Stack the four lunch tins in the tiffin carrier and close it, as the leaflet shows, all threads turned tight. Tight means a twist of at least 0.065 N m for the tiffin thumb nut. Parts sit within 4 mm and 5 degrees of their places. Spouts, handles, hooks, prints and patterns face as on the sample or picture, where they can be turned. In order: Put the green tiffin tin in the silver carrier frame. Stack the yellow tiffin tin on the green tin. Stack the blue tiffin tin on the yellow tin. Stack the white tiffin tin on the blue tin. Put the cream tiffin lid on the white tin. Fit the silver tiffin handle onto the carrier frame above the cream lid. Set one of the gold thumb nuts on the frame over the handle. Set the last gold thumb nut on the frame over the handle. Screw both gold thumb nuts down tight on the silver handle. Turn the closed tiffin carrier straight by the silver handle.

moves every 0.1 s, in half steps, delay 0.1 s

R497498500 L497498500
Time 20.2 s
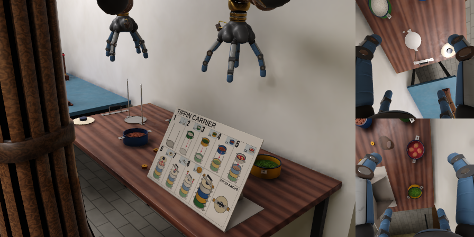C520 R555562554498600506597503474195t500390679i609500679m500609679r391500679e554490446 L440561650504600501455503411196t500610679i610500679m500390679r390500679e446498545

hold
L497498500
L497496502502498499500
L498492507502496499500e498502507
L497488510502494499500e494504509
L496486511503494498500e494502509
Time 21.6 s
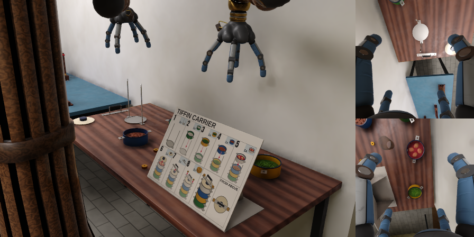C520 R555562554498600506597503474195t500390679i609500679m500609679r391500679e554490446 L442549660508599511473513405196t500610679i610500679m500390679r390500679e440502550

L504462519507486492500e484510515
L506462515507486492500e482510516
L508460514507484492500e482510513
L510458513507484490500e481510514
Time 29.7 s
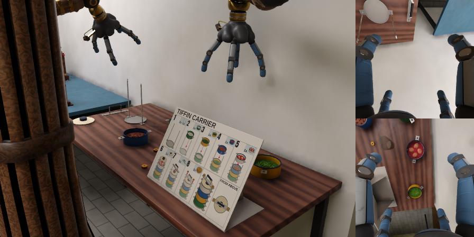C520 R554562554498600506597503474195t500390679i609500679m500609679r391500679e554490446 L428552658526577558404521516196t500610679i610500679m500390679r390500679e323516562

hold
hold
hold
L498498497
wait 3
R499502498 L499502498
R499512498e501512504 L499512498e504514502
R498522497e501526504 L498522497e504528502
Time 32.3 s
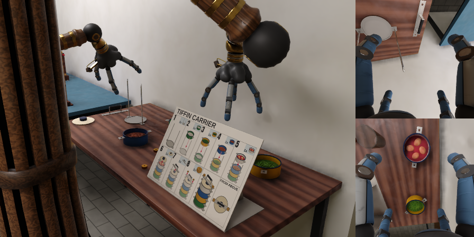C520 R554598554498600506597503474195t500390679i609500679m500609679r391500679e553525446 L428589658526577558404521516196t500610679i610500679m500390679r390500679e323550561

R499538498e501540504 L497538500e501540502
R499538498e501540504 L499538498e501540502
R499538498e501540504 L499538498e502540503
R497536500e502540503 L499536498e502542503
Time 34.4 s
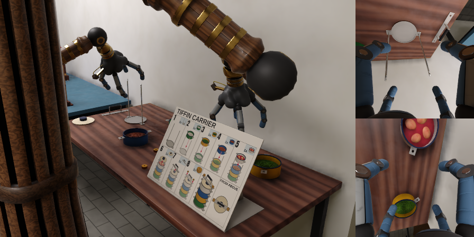C520 R562614541519597518598482494156t500409679i585500679m500585679r415500679e553539427 L441593638531581550405531508156t500591679i584500679m500416679r415500679e331573559

R535494437497472482500t500508500i496500500m500496500r504500500e508454440 L570492426483492488500t500492500i496500500m500504500r504500500e573528474
R536494438490472493500t500509500i497500500m500497500r503500500e517444455 L579492439484492489500t500491500i497500500m500503500r503500500e592530469
R534494442484474502500t500498500e525440474 L583490451486492491500t500501500i495500500m500505500r505500500e607530463
R526496461488482504500t500505500i484500499m500484499r515500499e522454489 L563492471488494494500t500490500i477500498m500523498r523500498e599524459
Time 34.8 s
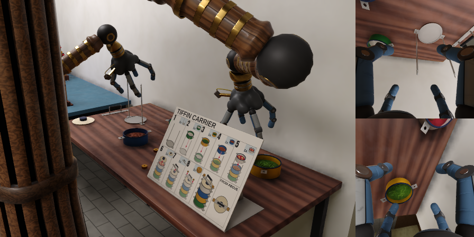C520 R572612526523596517595474519139t500419679i578500679m500578679r422500679e556526412 L460591622536584541409541497138t500581679i577500679m500423679r423500679e353581551

R513496480494492505500t500500499i499500500m500499500r501500500 L535496487492498499500t500498500i500500499m500500499r501500500e579516459
R503494488494496505500t500504500i498500500m500498500r502500500 L518500491494498502500t500496500i506500500m500494500r494500500e548506487
R502494489495496504500t500503500i507500500m500507500r494500500 L517500492496498501500e521496522
R504496489495494504500 L519498496496498501500e505490546
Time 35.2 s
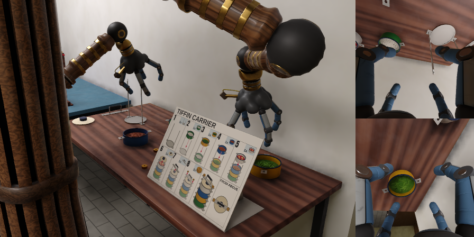C520 R574612523520597514594477525132t500421679i573500679m500573679r427500679e558522411 L466591620535586537409540493132t500577679i574500679m500426679r426500679e364583546

R507498490495494504500 L522496496496498501500e501484559
R507498490495496504500 L524496495494498502500e501482562
R504498489495496504500r499500500 L521496495494498502500e502480560
R506496485494494505500 L528496494492498503500e507472577
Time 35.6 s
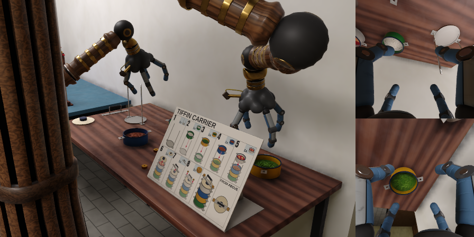C520 R575612520516598511594481529133t500423679i576500679m500576679r424500679e560518411 L472591618532589533408538490134t500577679i576500679m500424679r424500679e365580560

R510496480493490508500 L538496494488496507500e517458604
R513496478491488512500 L546494495486496511500e533446615
R513496478491490512500 L549494496486496511500e543440608
R513500478491490512500 L558494497482496513500e559430606
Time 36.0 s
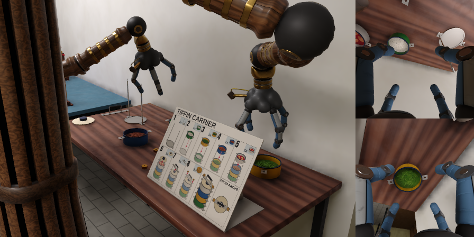C520 R578612516508599506592490538133t500423679i576500679m500576679r424500679e562513411 L482590617524594526406529483134t500577679i576500679m500424679r424500679e371569583

R514502475490488513500 L565494497478496517500e579418603
R511508482493490510500 L573502498477494519500e593410593
R506516488495494506500 L576518498475494521500e605420561
R502514493 L570540498477494519500
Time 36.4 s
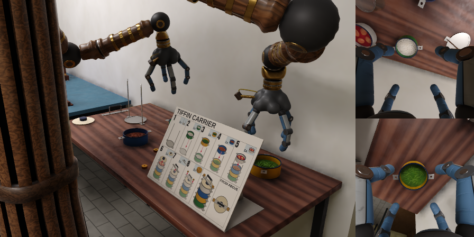C520 R581614512500600501590500544133t500423679i576500679m500576679r424500679e564511413 L498592616508599510404511475134t500577679i576500679m500424679r424500679e391551602

R498504497 L553568498482496516500
L530584497489498508500
L512582499494498502500
L498568501
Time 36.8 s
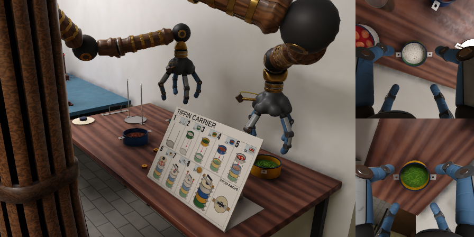C520 R581615511500600500590500545133t500423679i576500679m500576679r424500679e564511413 L506608615499600500404499472134t500577679i576500679m500424679r424500679e404548600

R497498500 L494548502
L494526499
L496510498
hold
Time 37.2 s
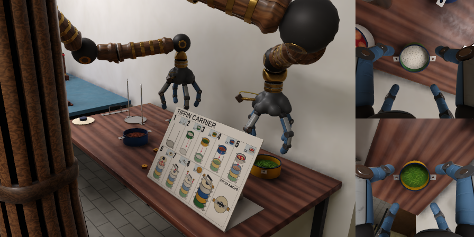C520 R581615511500600500590500545133t500423679i576500679m500576679r424500679e564511413 L506615615499600500404500471134t500577679i576500679m500424679r424500679e403550598

hold
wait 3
R496496501 L497498502
hold
hold
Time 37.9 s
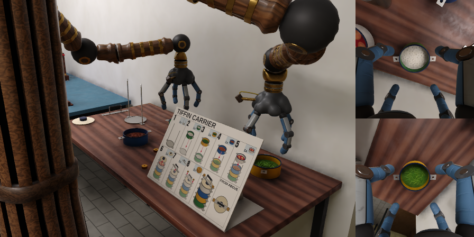C520 R581615511500600500590500544133t500423679i576500679m500576679r424500679e564511413 L506615615500600500404500472134t500577679i576500679m500424679r424500679e403551598

hold
R499506498 L497508500e505494504
R499518498 L498518497
R499534498 L498534497
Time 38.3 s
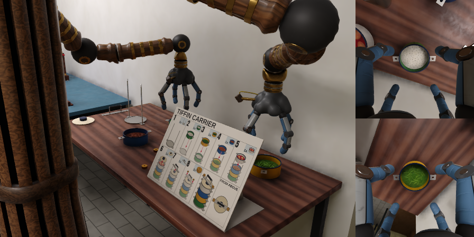C520 R581616511500600500590500545133t500423679i576500679m500576679r424500679e563512414 L506616616499600500404500471134t500577679i576500679m500424679r424500679e403550598

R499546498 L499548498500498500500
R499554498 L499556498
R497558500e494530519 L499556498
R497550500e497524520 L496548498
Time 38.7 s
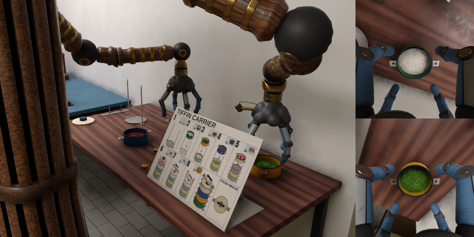C520 R581627511500600500590500544133t500423679i576500679m500576679r424500679e562518416 L506627615499600500404499471134t500577679i576500679m500424679r424500679e404553595

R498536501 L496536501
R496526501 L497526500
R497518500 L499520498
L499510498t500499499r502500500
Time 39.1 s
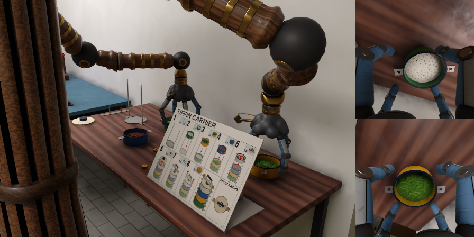C520 R581635511500600500590500545133t500423679i576500679m500576679r424500679e561521418 L506635615499600500404499471135t500578679i576500679m500424679r422500679e405554593

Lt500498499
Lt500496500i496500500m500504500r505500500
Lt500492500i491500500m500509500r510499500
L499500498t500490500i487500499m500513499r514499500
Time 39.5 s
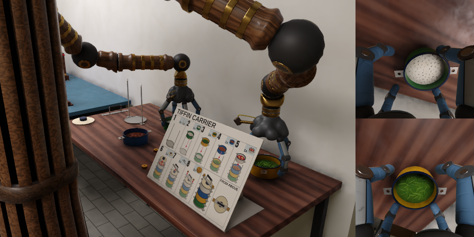C520 R581636511500600500590500545133t500423679i576500679m500576679r424500679e561522418 L506636615499600501404499470134t500579679i575500679m500425679r421500679e405554593

L493500500500498497500t500492500i492500500m500508500r511500500
L486500505500496497500t500495500i499500500m500501500r507502500
L477500509500494500500t500497500i505500500m500495500r503504500
L471500511500494500500t500498500i506500500m500494500r502504500
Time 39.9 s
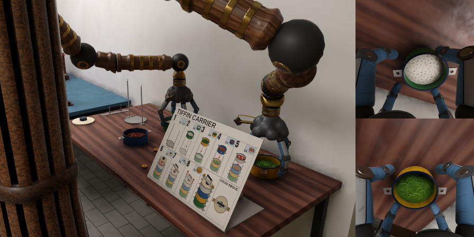C520 R581636511500600500590500544133t500423679i576500679m500576679r424500679e561522418 L503636617499600501405499468124t500576679i567500679m500433679r425498679e402555593

L476500511499494498500i505500500m500495500r500504500e481502504
R497498500 L482498509499494498500i504500500m500496500r501500500
L488498504t500502500i506500500m500494500r498499500
hold
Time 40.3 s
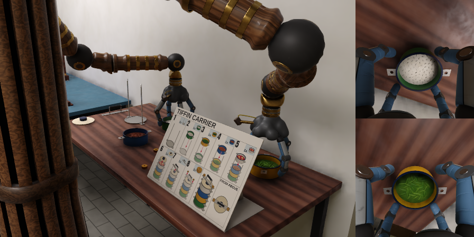C520 R581636511500600500590500544133t500423679i576500679m500576679r424500679e560522418 L500636618500600500407500464128t500575679i572500679m500428679r426501679e399556593

L497498500
hold
L496498501
L490498503500502500500
L485498504500504500500
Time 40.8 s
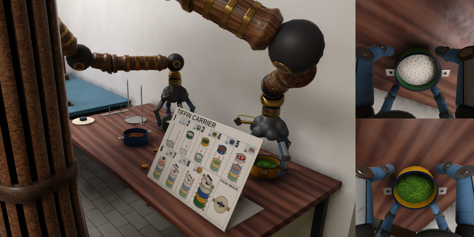C520 R581636511500600500590500545133t500423679i576500679m500576679r424500679e560522418 L499636619499600500407500465134t500577679i576500679m500424679r424500679e398556593

L488498501
hold
hold
hold
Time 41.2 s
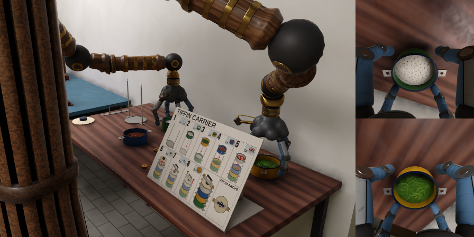C520 R581636511500600500590500545133t500423679i576500679m500576679r424500679e560522418 L497636619499600500406499466134t500577679i576500679m500424679r424500679e397557593

Rt500505500i494500500m500494500r506500500 Lt500494500i494500500m500506500r506500500
Rt500511500i489500500m500489500r511500500 Lt500488500i488500500m500512500r511500500
Rt500512500i488500500m500488500r512500500 Lt500488500i488500500m500512500r512500500
Rt500512500i488500500m500488500r512500500 Lt500488500i488500500m500512500r512500500
Rt500512500i488500500m500488500r512500500 Lt500488500i488500500m500512500r512500500
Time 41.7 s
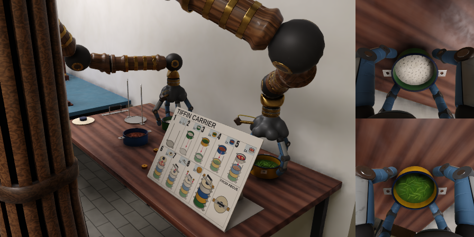C520 R581636511500600500590500545111t500435679i566500679m500566679r434500679e560522418 L497636619499600500406499466111t500565679i565500679m500435679r435500679e397557593

Rt500512500i488500500m500488500r512500500 Lt500493500i488500500m500507500r507500500
Rt500506498i491500498m500491498r508500498 Lt500495499i492500499m500509499r509500499
Rt500517495i474500493m500473493r526500493 Lt500483495i475500493m500527493r526500493
Rt500529490i458499485m500457485r541499485 Lt500471490i459500485m500543485r543500485
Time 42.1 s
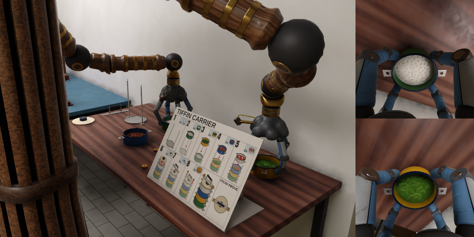C520 R581636511500600500590500544104t500439679i562500679m500563679r438500679e560522418 L497636619499600500406499466105t500561679i562500679m500437679r437500679e397557593

Rt500532489i454500483m500454483r545500483 Lt500468489i456500483m500546483r546500483
Ri455500483 Lt500469490
Lt500470490
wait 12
R497492500 L497492500
R497484500 L497484500
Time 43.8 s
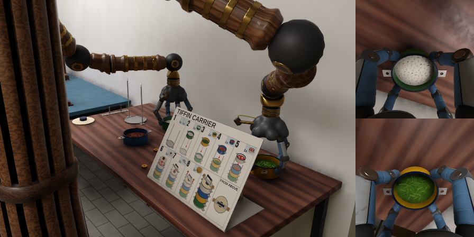C520 R581636511500600500590500545102t500440678i561500679m500562679r440500679e560522418 L497636619499600500406499466102t500560678i560500678m500438679r439500679e397557593

R499470498 L497472500
R499456498 L497458500
R499444498m501454483 L497444500
R497440500e513470498 L497440500
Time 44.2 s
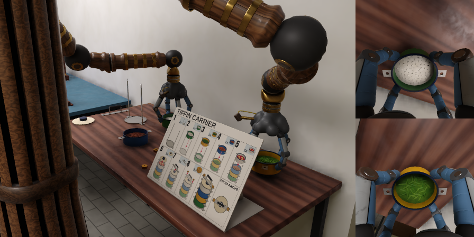C520 R581629511500600500590500545102t500440678i561500679m500562679r440500679e561518415 L497630619499600500406500466102t500560678i560500678m500438679r439500679e396556595

R497450500e513472500 L497450500
R499464498 L498464501
R497478500 L498478501
hold
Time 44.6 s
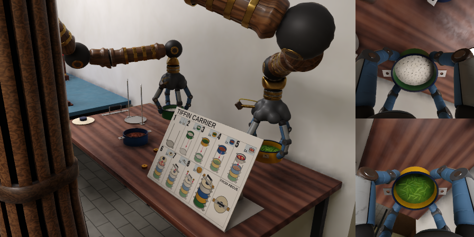C520 R581621511500600500590500545102t500440678i561500679m500562679r440500678e563514414 L497621619499600500406500466102t500560678i560500678m500438679r439500679e395555596

hold
hold
R497496500 L496486498
L496470498
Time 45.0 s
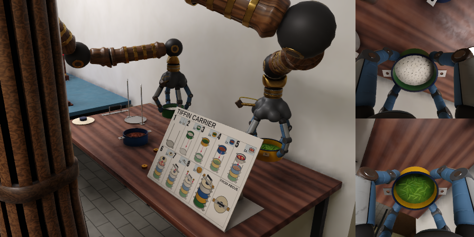C520 R581620511500600500590500545102t500440678i561500679m500562679r440500678e563514414 L497620619499600500406499466102t500560678i560500678m500438679r439500679e396554596

L498450501e503482518
L496434505500502500500e505476524
L492418513500504500500e503472528
L487410522500506500500i457499484m499546483e501468532
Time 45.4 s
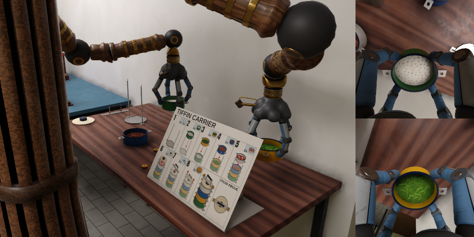C520 R581620511500600500590500545102t500440678i561500679m500562679r440500678e563514414 L497606621500600501405500467102t500560678i560500678m500438679r439500679e395551601

L477414539500510500500e497462537
L467426557500516500500
L457438569500520500500e474450549
L448448571498522501500e457430567
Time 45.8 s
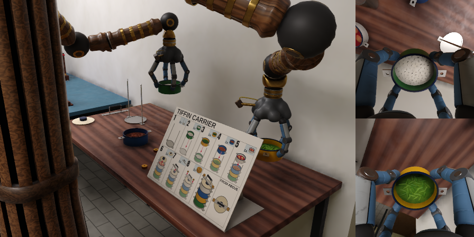C520 R581620511500600500590500545102t500440678i561500679m500562679r440500678e563514414 L491590632500600501402500478102t500560678i560499679m500438679r439500679e391542610

L436450562500520500500e439418572
L427452552500520500500e428424561
L416454538500520500500e421432548
L409456525498518501500e416446535
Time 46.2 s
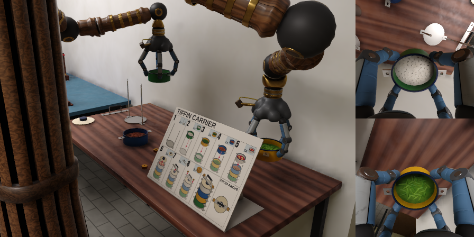C520 R581620511500600500590500545102t500440678i561500679m500562679r440500678e563514414 L478581643500600502400500492102t500560678i560499679m500438679r439500679e379530620

Ri455500483m502454482r544501483 L406456515498518501500e413446527
L408460506498518501500e414452519
L414476502498516501500e418454514
L424498499498512501500e429466505
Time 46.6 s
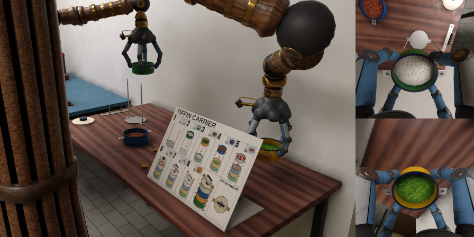C520 R581620511500600500590500545102t500440678i561500679m501562679r440501678e563514414 L456573646500600502400500508102t500560678i560499679m500438679r439500679e354516627

L446522498498508501500e455492496
L470538497500506500500
L489540498
L496526501498500501500
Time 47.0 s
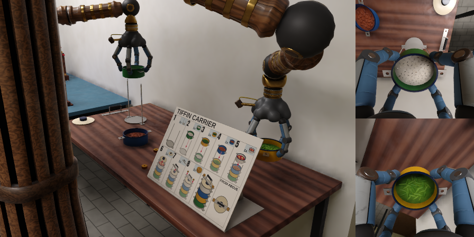C520 R581620511500600500590500544102t500440678i561500679m501562679r440501678e563514414 L448579646500600502401500512102t500560678i560499679m500438679r439500679e346516626

L498512497
Rt500530490i455502483m500454482r544500484
hold
L497496500502500499500
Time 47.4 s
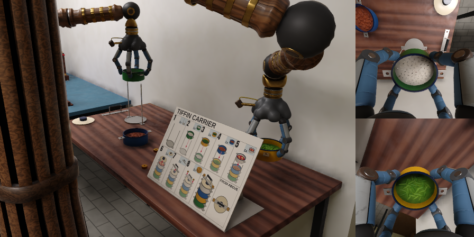C520 R581620511500600500590500545102t500440678i561500679m500562679r440501678e563514414 L448582646499600501401499512102t500560678i560499678m500438679r439500679e346518625

hold
L497500500r545499483
L498508501
L498518501
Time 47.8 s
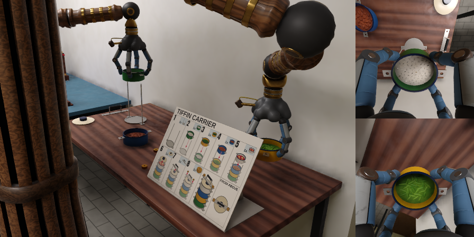C520 R581620511500600500590500545102t500440678i561501679m500562679r440501678e563514414 L449583646499600501401499512102t500559678i560499679m500438679r439500679e346519625

L497528500
L497534500
L497532500
L497526500
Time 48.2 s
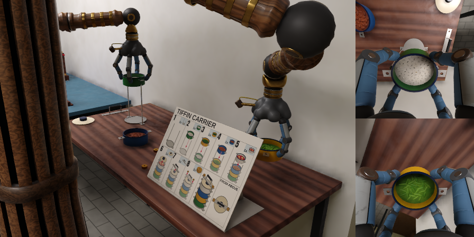C520 R581620511500600500590500545102t500440678i561501679m500562679r440501678e563514414 L449589646499600501401499512102t500559678i560499679m500438679r439500679e347521623

L496518498
L498514497e503500500
L499512498
L497510500
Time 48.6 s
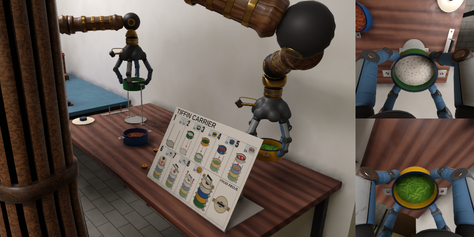C520 R581620511500600500590500545102t500440678i561501679m500562679r440501678e563514414 L449595646499600501401499512102t500559678i560499679m500438679r439500679e347523622

L497504500
hold
hold
L497506500
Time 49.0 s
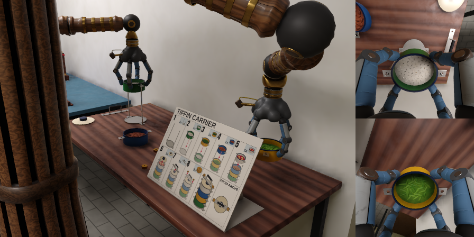C520 R581620511500600500590500545102t500440678i561501679m500562679r440501678e563514414 L449595646499600501401499512102t500559678i560499679m500438679r439500679e347524622

L497520500
L497538500
L499554498
L498570497
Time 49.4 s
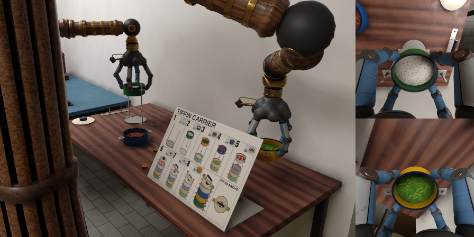C520 R581620511500600500590500545102t500440678i561501679m500562679r440501678e563514414 L449604646499600501401499512102t500559678i560499679m500438679r439500679e347528620

L497578500e514530485
L497582500e514528485
L496580498e515530484
L496572498e515528484
